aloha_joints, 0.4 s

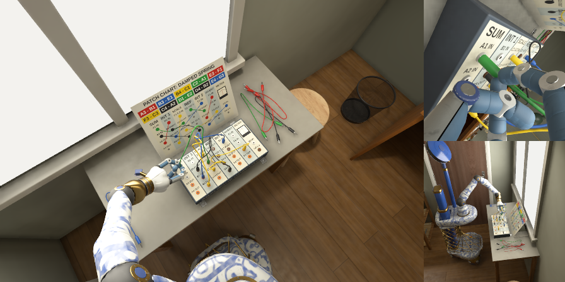R joints -38 48 -30 102 -39 50 127, 535 -77 80, 9 -78 -62, 8 -61 79, 18, tips 0 28 102, 5 10 142, -7 9 143. Torso joints 459. Base. Camera 264 -21 995, 30 -22 -93, -58 -81 1
[-0.655, 0.829, -0.530, 1.787, -0.689, 0.881, 2.222, 0.13, 0.000, 0.028, 0.102, 0.005, 0.010, 0.142, -0.007, 0.009, 0.143, 0.459, 0.000, 0.000, 0.000]

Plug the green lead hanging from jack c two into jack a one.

[-0.646, 0.842, -0.524, 1.788, -0.684, 0.863, 2.224, 0.27, 0.000, 0.028, 0.102, 0.022, 0.016, 0.141, -0.022, 0.015, 0.141, 0.458, 0.000, 0.000, 0.000]
